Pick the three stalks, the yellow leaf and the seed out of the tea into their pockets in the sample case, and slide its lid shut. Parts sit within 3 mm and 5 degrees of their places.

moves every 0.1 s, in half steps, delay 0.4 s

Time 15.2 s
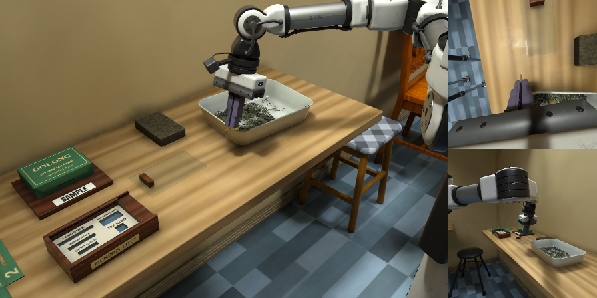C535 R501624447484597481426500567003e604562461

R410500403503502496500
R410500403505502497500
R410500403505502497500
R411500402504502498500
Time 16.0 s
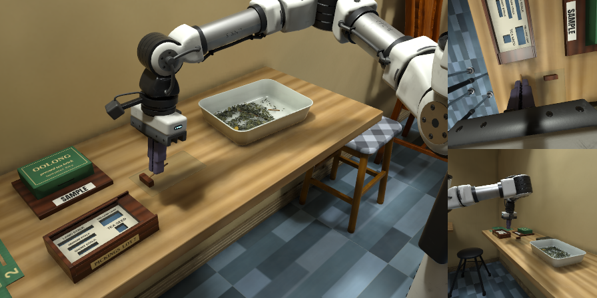C535 R464624406489599488428501570003e553555455

R427506439504502498500
R445522461
R464536476502502499500
R483534489
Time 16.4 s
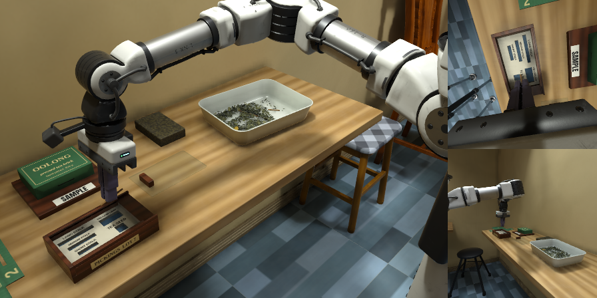C535 R445624386491599491429500571003e529556441

R494524497
R498512501
R500506500
R500502500
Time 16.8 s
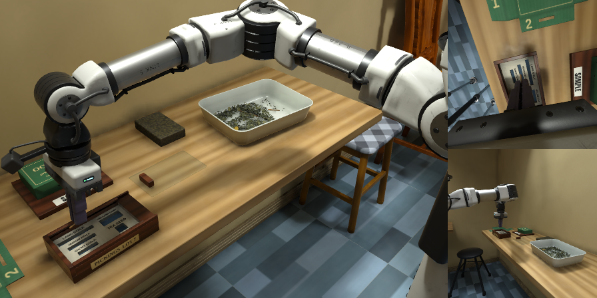C535 R435629378493599493430501572003e517559429

hold
hold
hold
hold
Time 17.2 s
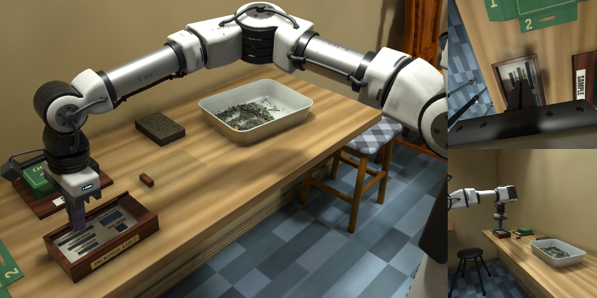C535 R434632378493599493430500572003e516561428

hold
hold
hold
hold
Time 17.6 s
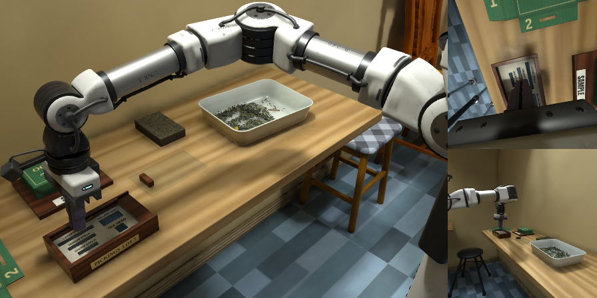C535 R434632378493599493430500572003e516561428

hold
hold
hold
R499508498
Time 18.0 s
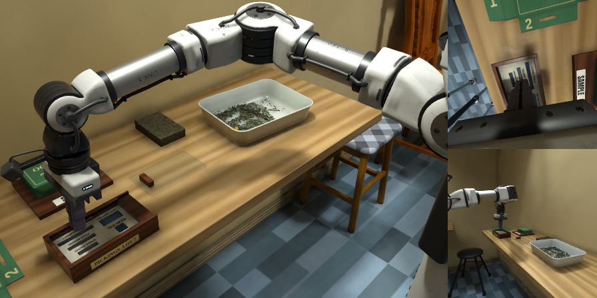C535 R434632378493599493430500572003e516561428

R499516494
R497524490
R496528488
R496528493
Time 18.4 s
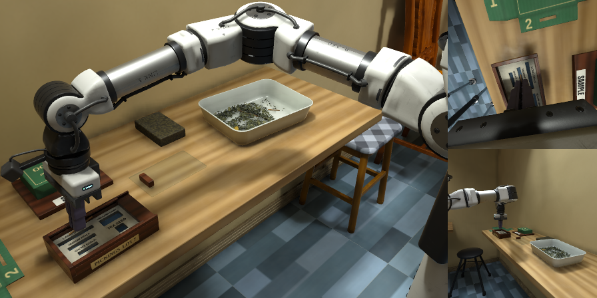C535 R434632378493599493430500572003e516561428

R499522498
R500514500
R500508500
R500504500
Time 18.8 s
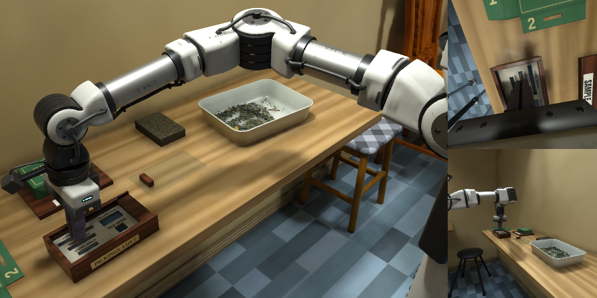C535 R434637376493599493430500572003e514564427

hold
hold
hold
hold
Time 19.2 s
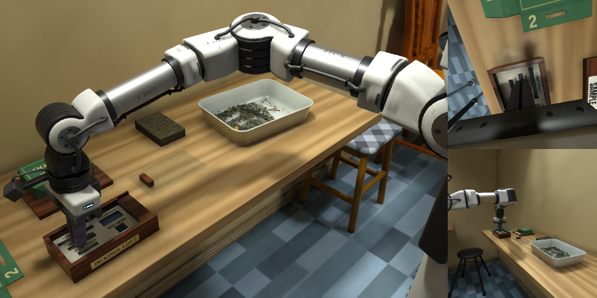C535 R434640376493599493430500572003e514565427

hold
R500500500500498500505
hold
R500500500500500500500
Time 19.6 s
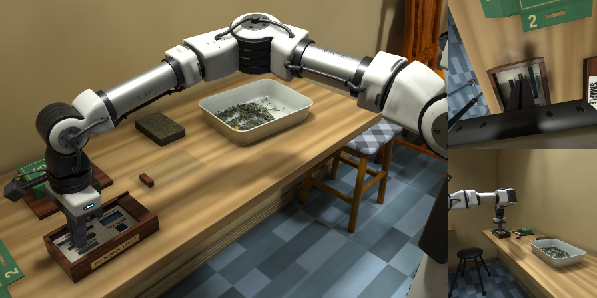C535 R434640376493599493430500572003e514565427

hold
hold
hold
hold
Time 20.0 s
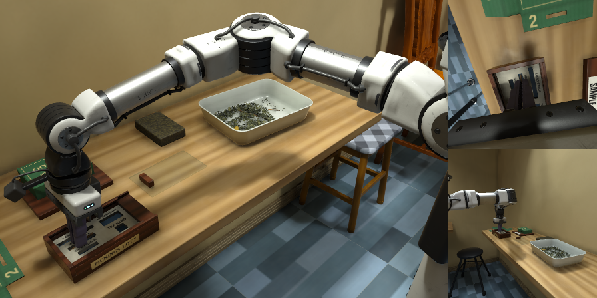C535 R434640376493599493430500571006e514565427

hold
R500486500
R501466502500502500500
R509440509498506501500
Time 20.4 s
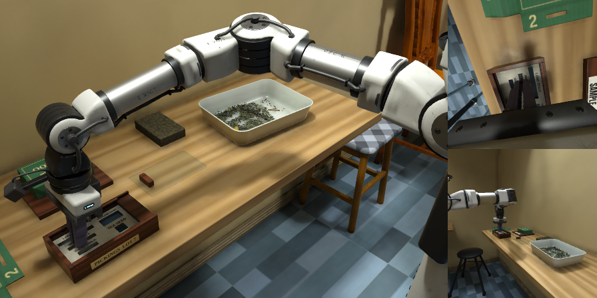C535 R434640376493599493430500571006e514565427

R524426519498508501500
R555438543497512504500
R582464569497518504500
R594486590496520502500
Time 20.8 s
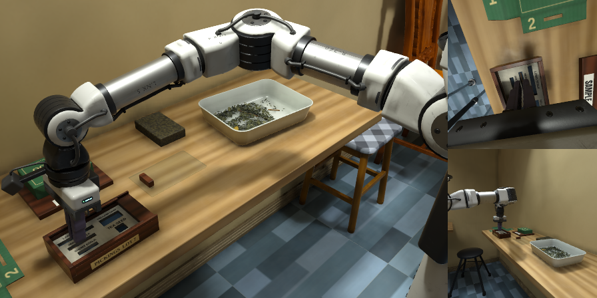C535 R434635376493599493431500572006e514564427

R593496598496520502500
R591500603496520505500
R586500606496520505500
R585500609497520504500
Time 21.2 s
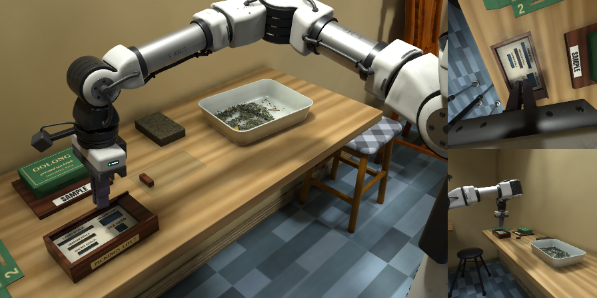C535 R447624387489599492439500579006e526555438

R584502607497520504500
R584502607497522504500
R584500607497522504500
R584500607499520503500
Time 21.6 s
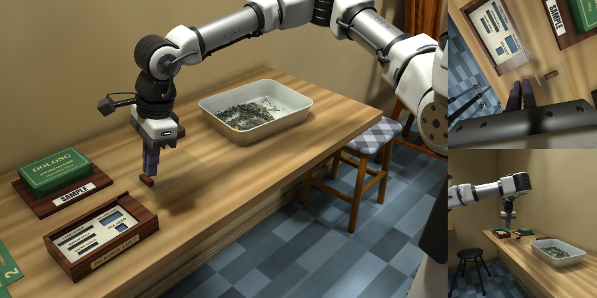C535 R465623409484598491451500587006e551553454

R584500607499520503500
R584500607498520505500
R584500607498520505500
R584500607500520504500
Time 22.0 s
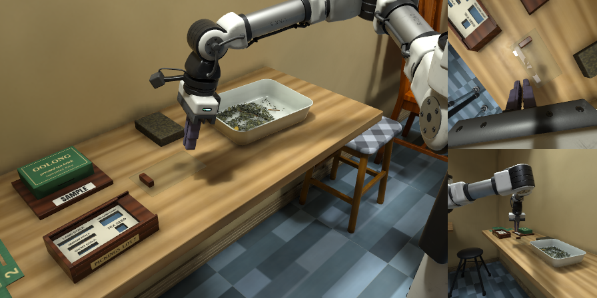C535 R483624432480598492465500594006e578552461

R584500607499520503500
R585500609500520504500
R584500609500520504500
R583500608500522504500
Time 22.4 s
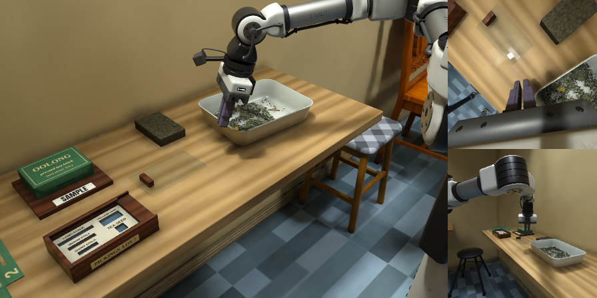C535 R500623455475597495479500598006e602554460

R584502607500522504500
R584502607500520504500
R582504601500518504500
R570520588502516504500
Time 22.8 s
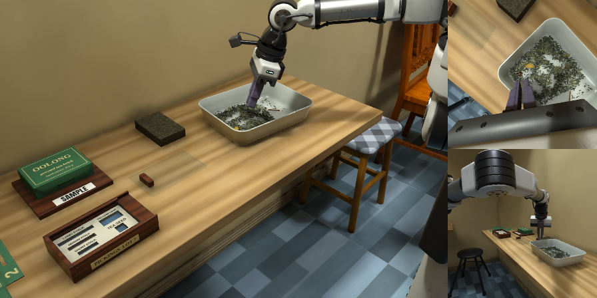C535 R518623478471596498494500600006e620557455

R555538568502514504500
R533550544501510502500
R517554523501508502500
R505544509
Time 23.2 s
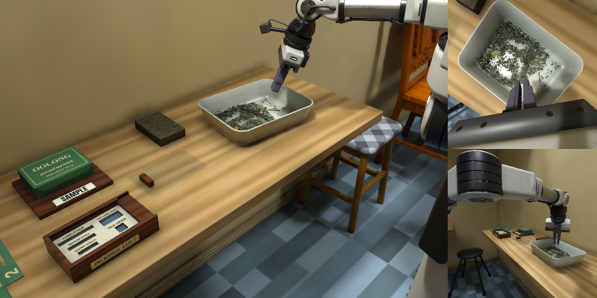C535 R535624500467595502508501600006e630561451

R501528502
R500514500
hold
hold
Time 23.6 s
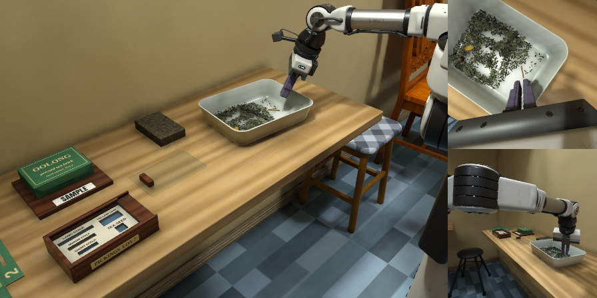C535 R541635508466594505515501599006e632567451

hold
hold
hold
hold
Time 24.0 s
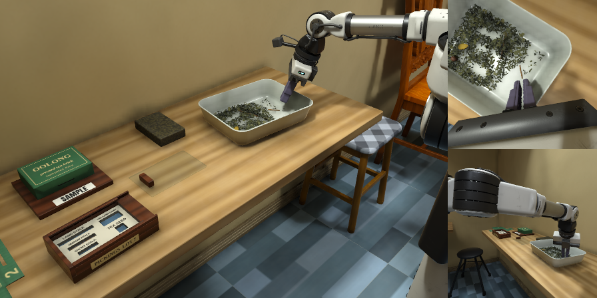C535 R541637508466594505515500599006e632569451

R489506501500502500503
R477512503
R463520504
R459524504500502500500
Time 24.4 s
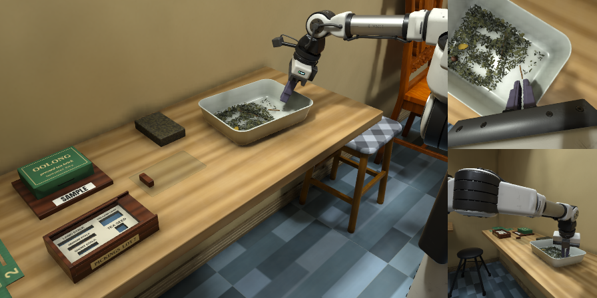C535 R541637508466594505515500599006e632569451

R471524504
R486522503
R496516500
R502512499
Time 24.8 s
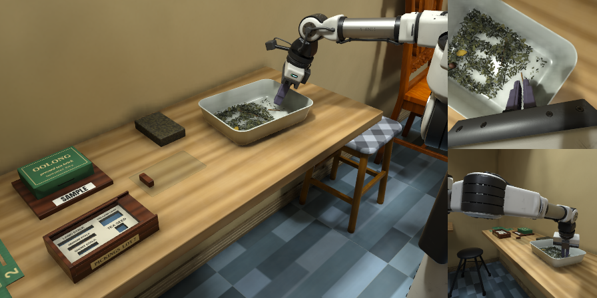C535 R536640509466594505516501599007e629571453

R509508500
R512504498
R514502497
R512502498
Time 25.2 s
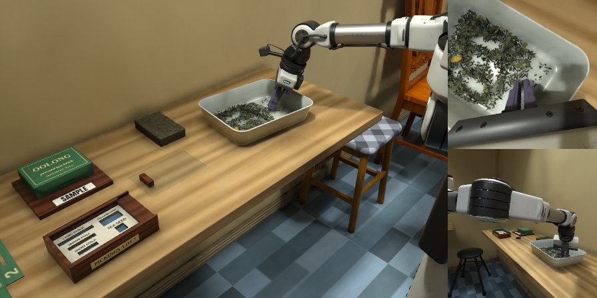C535 R533644509466594506517500599008e625573454

hold
R503502501
hold
hold
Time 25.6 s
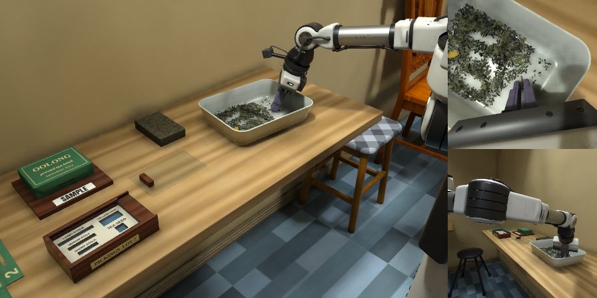C535 R535645509466594506517500598008e627573454

hold
hold
hold
R500502500500500500497
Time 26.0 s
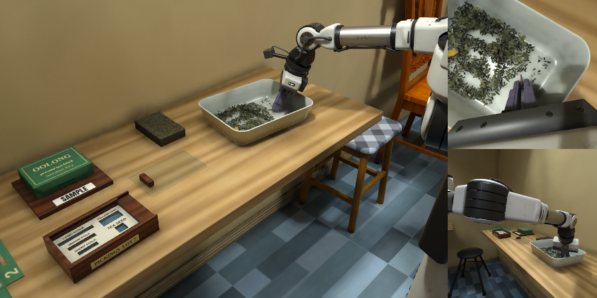C535 R536645509466594506517500599008e628573453

hold
hold
hold
hold
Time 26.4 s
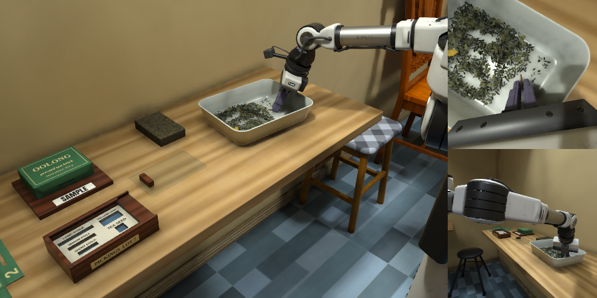C535 R536645509466594506517500598008e628573453

hold
R500502500
hold
hold
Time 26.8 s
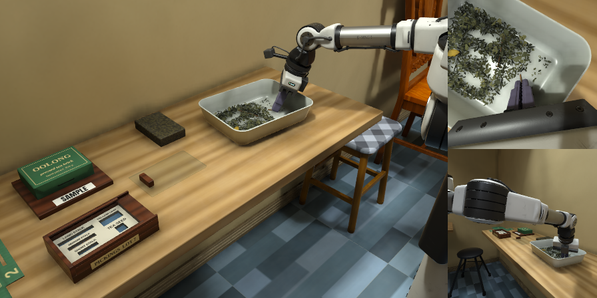C535 R536645509466594506517500598003e628573453

R500492500
R500476500
R500452500
R495434496499498498500
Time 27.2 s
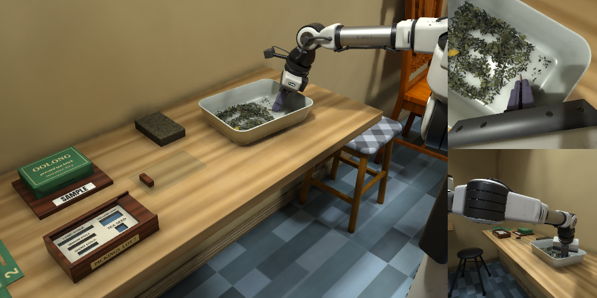C535 R536645509466594506517500598003e628573453

R482418480501494497500
R465412455501490497500
R448436428498486496500
R432470407498482496500
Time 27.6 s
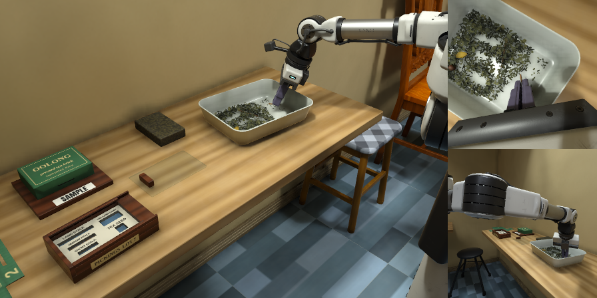C535 R536639509466594506517500599003e629571453

R425492397500480496500
R421498395499478494500
R423500394499478494500
R423502394500480496500
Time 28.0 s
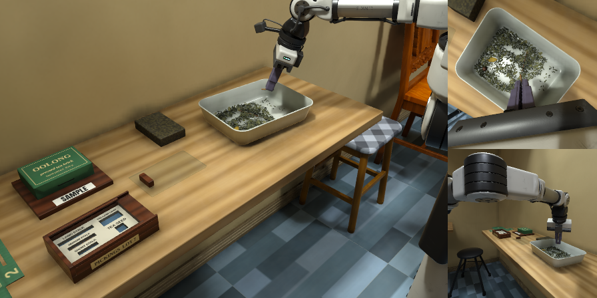C535 R528624497468595503509500600003e627561453

R423502394500480496500
R424500396500480496500
R424500396500480496500
R424500396500480496500
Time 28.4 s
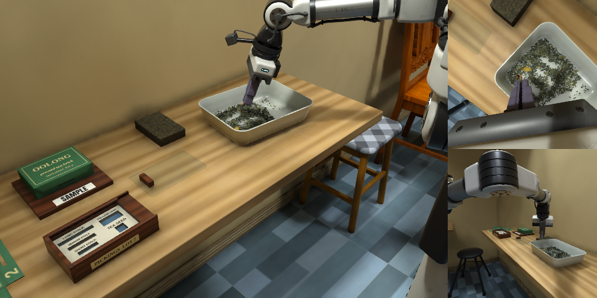C535 R512623475472596498493500600003e618557456

R423500394500478496500
R424500396502478495500
R424500396502480495500
R422500397500480496500
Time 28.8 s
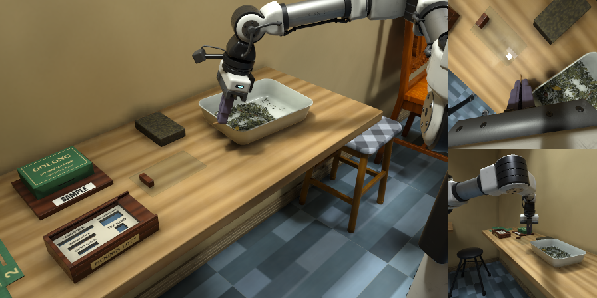C535 R496623452476597495479500598003e602554460

R424500396501480497500
R424500396503480496500
R424500396503480496500
R424500396503480496500
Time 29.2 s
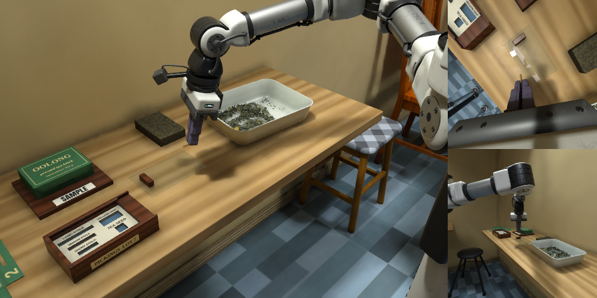C535 R480623430481598493464500593003e580552461

R425500397503480496500
R425500397503480496500
R426500399503480496500
R428502404503480496500
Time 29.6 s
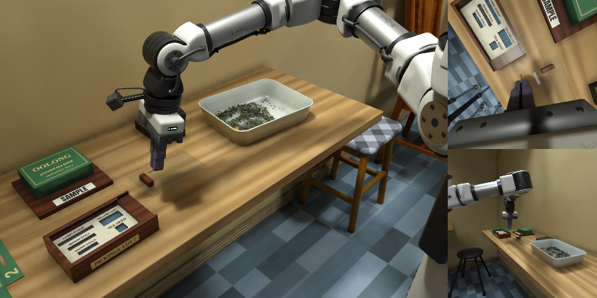C535 R464623408485599492451500587003e555552455

R438510418504484498500
R450522432502486499500
R467536456502490499500
R484544479502492499500
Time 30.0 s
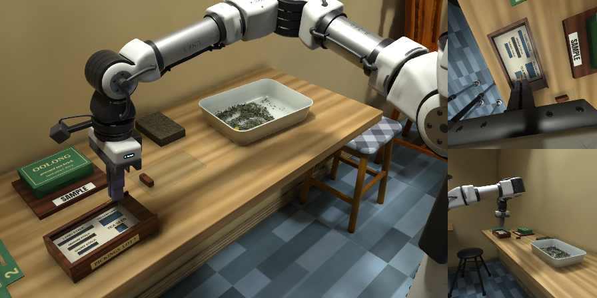C535 R448624386490599492438500579003e532554442

R494538494
R499524498
R500512500
hold
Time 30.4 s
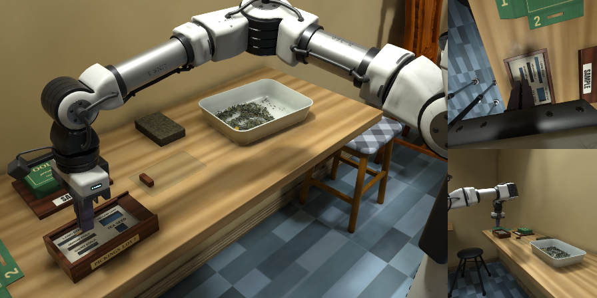C535 R439629374493599493431500573003e518558430

hold
hold
hold
hold
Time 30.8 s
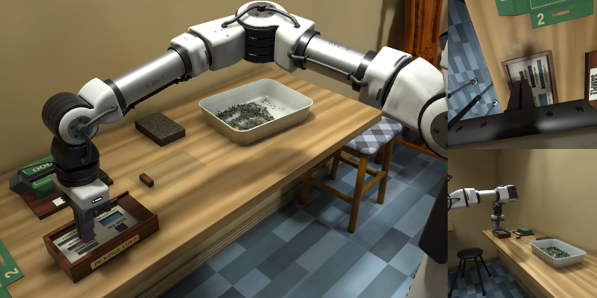C535 R439634373493599493430500572003e516561429

hold
hold
R500510500500498500500
R500520500
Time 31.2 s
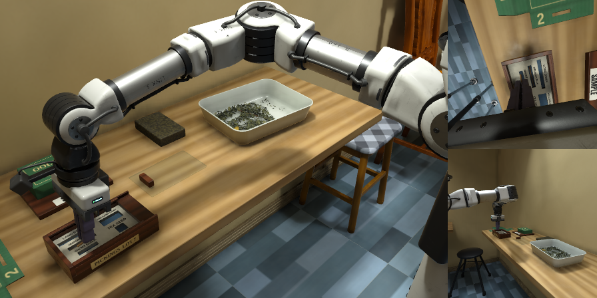C535 R439634373493599493431500572003e516561429

R500524500
R500522500
R500516500
R498512501
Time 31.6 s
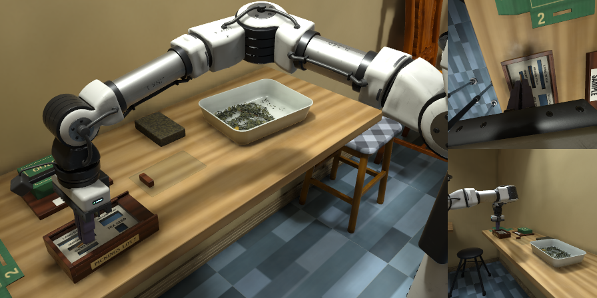C535 R439635373493599493430500571003e516561429

hold
R500502500
hold
hold
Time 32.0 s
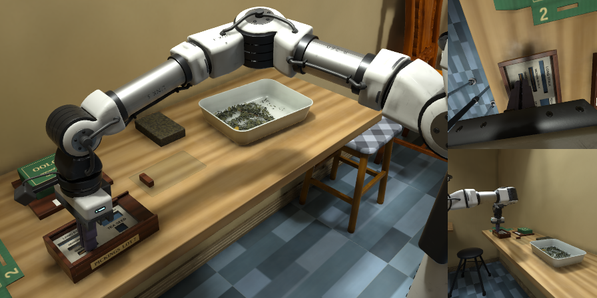C535 R439639373493599493430500571003e516564429

hold
hold
hold
R500500500500500500505
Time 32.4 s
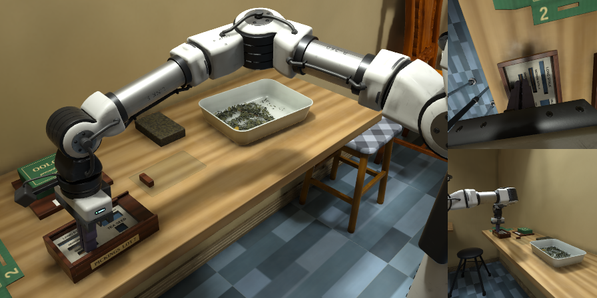C535 R439640373493599493430500571003e516564429

hold
hold
hold
hold
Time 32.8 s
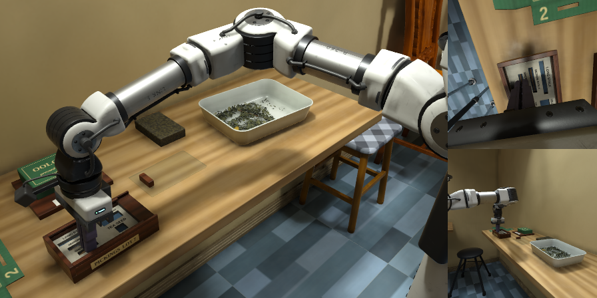C535 R439640373493599493430500571003e516564429

hold
hold
R500486500
R501468502498502501500
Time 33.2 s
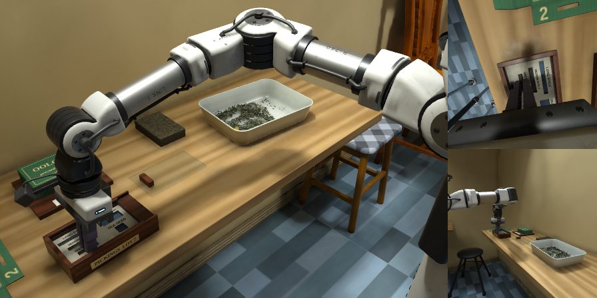C535 R439640373493599493430500571006e516564429

R508444511498508501500
R518430525498514501500
R539438556497520504500
R559456584497526504500
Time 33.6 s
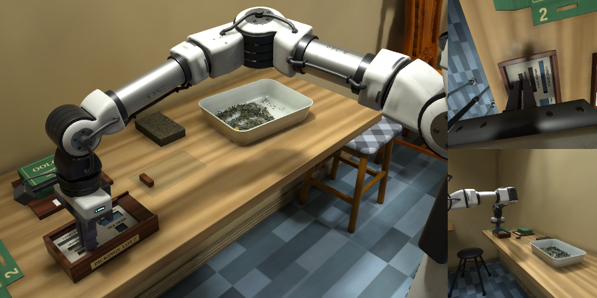C535 R439638373493599493430500571006e516564429

R571478603497532504500
R575492605496534505500
R576500609496532505500
R576502609497532504500
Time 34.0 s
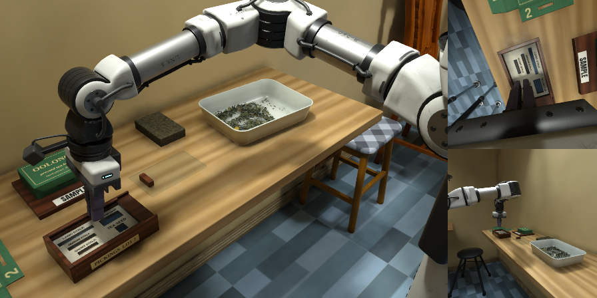C535 R445625382490599492439500579006e523556435

R576500609497532504500
R574500608498532505500
R575500610498532505500
R576500609500534504500
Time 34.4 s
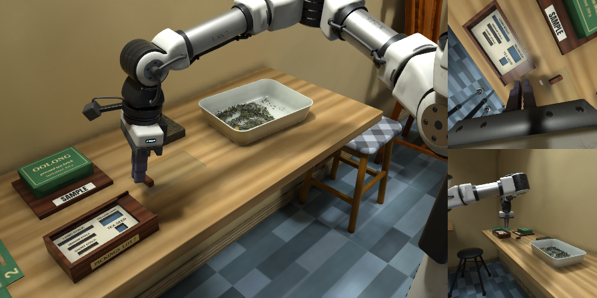C535 R460624405484598493459500591006e545552450

R576500609500534504500
R576500609500532504500
R576500611500532504500
R575500610500532504500
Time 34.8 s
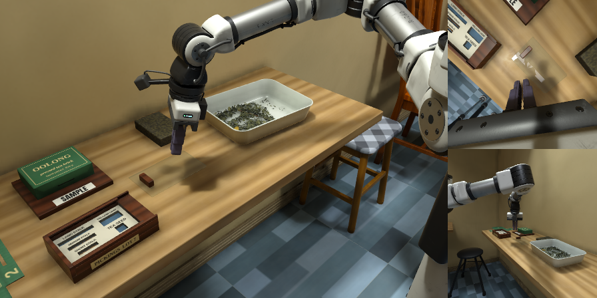C535 R476624428479598496483500598006e569550459

R575500610501532506500
R577500611501534506500
R577500611501534506500
R576500609503532505500
